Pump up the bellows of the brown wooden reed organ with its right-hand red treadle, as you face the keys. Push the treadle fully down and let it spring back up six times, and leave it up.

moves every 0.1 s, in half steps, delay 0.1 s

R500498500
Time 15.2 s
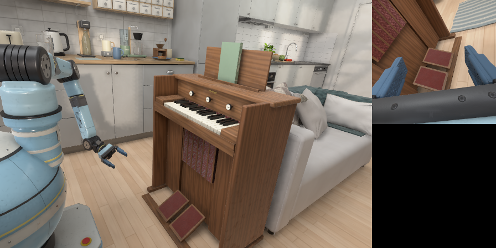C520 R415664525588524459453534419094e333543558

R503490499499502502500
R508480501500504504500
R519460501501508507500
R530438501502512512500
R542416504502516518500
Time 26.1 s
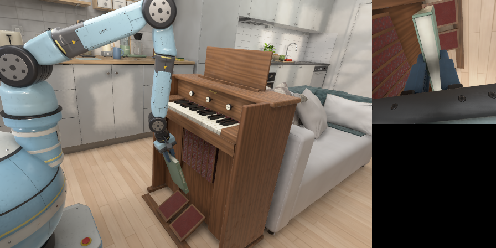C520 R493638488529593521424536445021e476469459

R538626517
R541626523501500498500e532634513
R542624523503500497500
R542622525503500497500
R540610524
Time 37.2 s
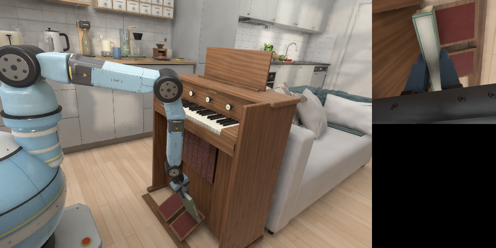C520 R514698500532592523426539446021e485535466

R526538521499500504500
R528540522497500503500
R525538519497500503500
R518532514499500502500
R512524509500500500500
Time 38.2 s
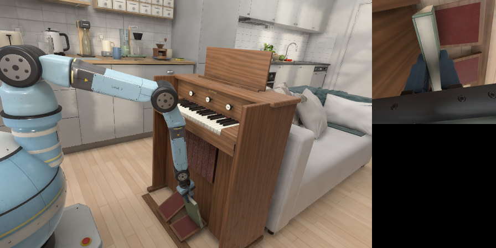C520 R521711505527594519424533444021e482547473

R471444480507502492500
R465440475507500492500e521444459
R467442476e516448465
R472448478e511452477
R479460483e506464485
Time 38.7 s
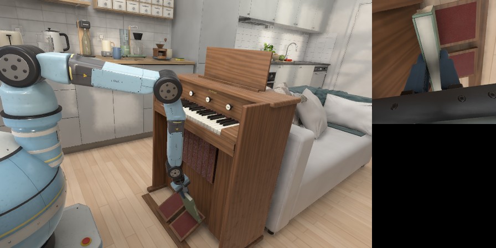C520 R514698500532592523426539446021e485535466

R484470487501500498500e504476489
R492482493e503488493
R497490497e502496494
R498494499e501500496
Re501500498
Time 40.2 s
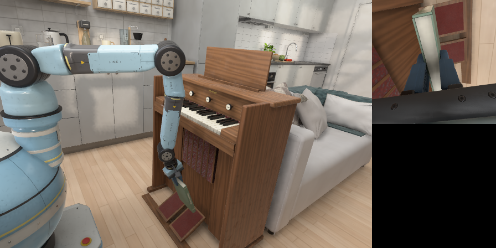C520 R501666492531592522425538446021e485498461

R464368482e469372486
R465368484500500500500e460372486
R468366487499500502500e451372487
R472366489499500502500e443372486
R473366492e432372486
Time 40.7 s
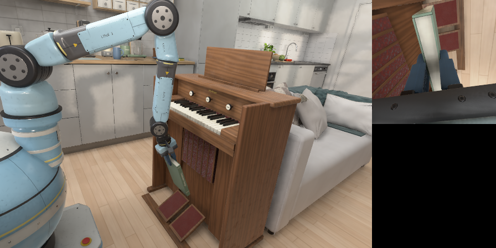C520 R492632488529593521424535445021e473464458

R476364495500500500500e423374489
R479364498499500502500e412376489
R482364502e402380487
R483362504e394388486
R485362505498500499500e386394485
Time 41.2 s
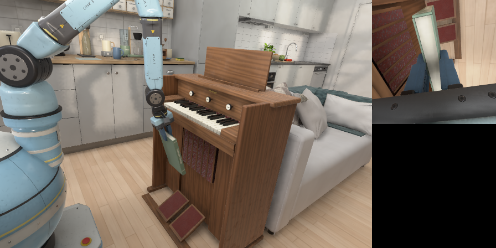C520 R486598487527594520424533445021e449431455

R489362506
R491362512
R493362512
R497362514
R502362516
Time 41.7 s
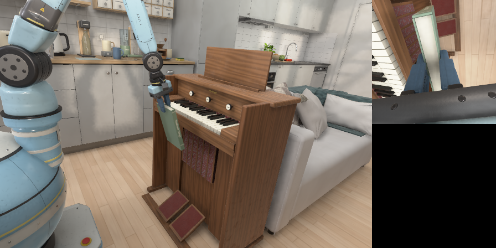C520 R483562490526595519423532444021e416409451

R506362522
R513364527501500498500
R520366532
R529370540500500500500
R540374546
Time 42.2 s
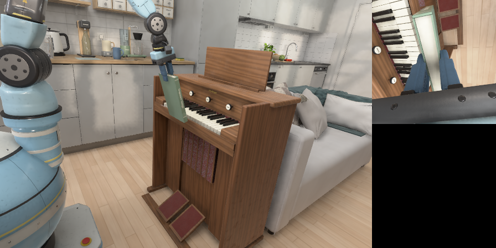C520 R486528496525595518423531444021e393401448

R550382554500500500500
R556388559
R565400564500500500500
R571408569e547516534
R578422574500500500500
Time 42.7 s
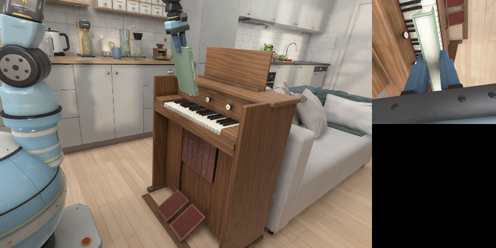C520 R501500511523596517423528443021e398402452

R583430578
R589442579
R592452584500500500500
R593462586
R594472589
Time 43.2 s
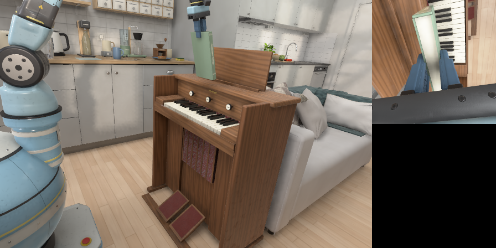C520 R524484532521597515422526443021e421414466

R595484587503500499500
R594500583
R581516567
R564522549501500498500
R543526532
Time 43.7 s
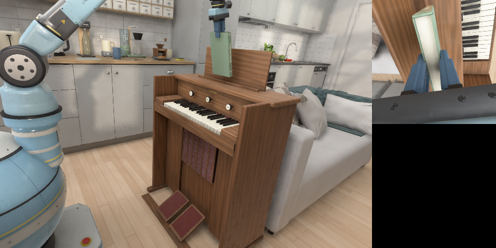C520 R548485553521597515422526443021e445437483

R525532519
R510526508
R504524501
R498520499
R496512499
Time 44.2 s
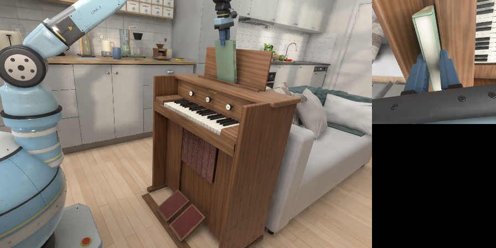C520 R553494557521597515422526443021e449442485

R496502499
R499496497
hold
hold
R500500500500502500510
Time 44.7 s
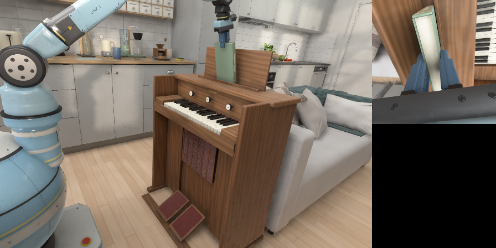C520 R553496557521597516422526443021e448442485

hold
hold
R499498497
hold
hold
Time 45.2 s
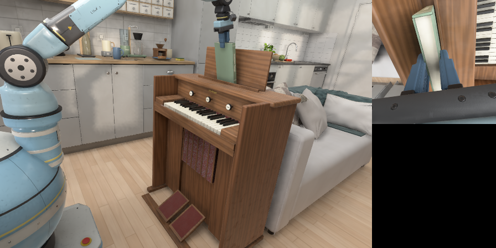C520 R553496556521597515421526444028e448442485

R502496501
R512488509504500495500
R523480518509500488506
R533480526514500482500
R536486527516500476500
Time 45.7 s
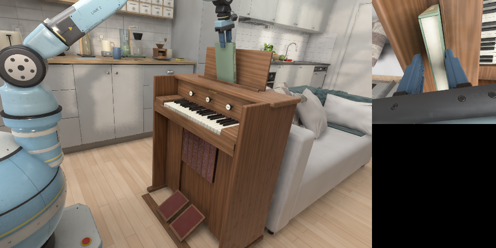C520 R557494559526595519423533445038e449443486

R532494523516500476500
R524498516515500478500
R517500511512500485500
R510494506508500490514
R500482500
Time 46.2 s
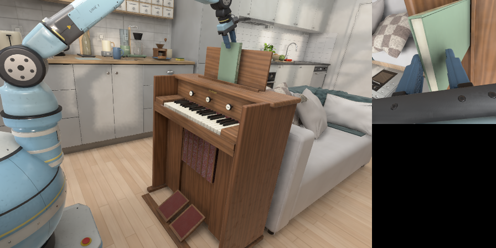C520 R564494564542586530430552450037e447440484

R487462490501500498527
R472440478
R459430469501500498523
R440434457
R429446450503500497520
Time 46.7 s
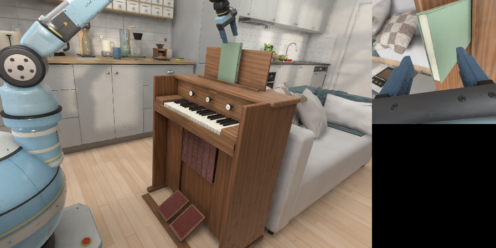C520 R558482560544584531432554451079e438429477

R431458451504500495500
R440472455
R459484469501500498500
R473488481501500498500
R487494490
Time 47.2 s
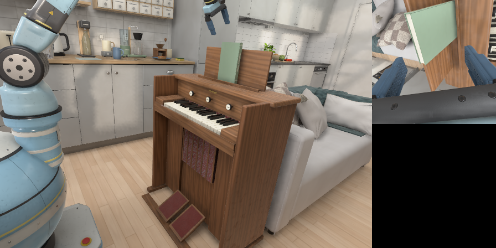C520 R543474549547582533433557452094e423415467

hold
hold
hold
hold
hold
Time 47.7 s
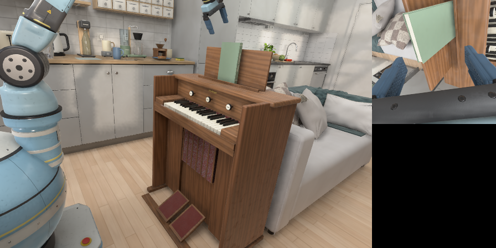C520 R542474548547582533433557452094e423415467

hold
hold
hold
hold
hold
